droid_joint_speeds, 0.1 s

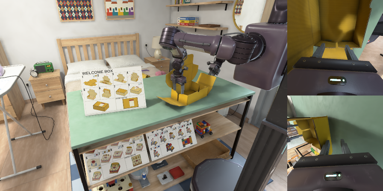R joints 83 59 -110 83 -48 36 118, 472 -243 90, -3 64 -77, 3 -77 -64, 36. L joints 97 32 -120 96 -56 7 64, 461 118 92, 2 -14 -99, -100 -1 -2, 67. Torso joints 762. Base. Camera -313 929 613, 75 -49 -45, -55 -83 -2

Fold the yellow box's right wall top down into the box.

[-0.02, -0.03, 0.18, 0.27, 0.04, -0.13, 0.31, 0.44, 0.00, -0.01, 0.00, 0.00, 0.00, 0.00, 0.00, 0.38, 0.000, 0.000, 0.000, 0.00]
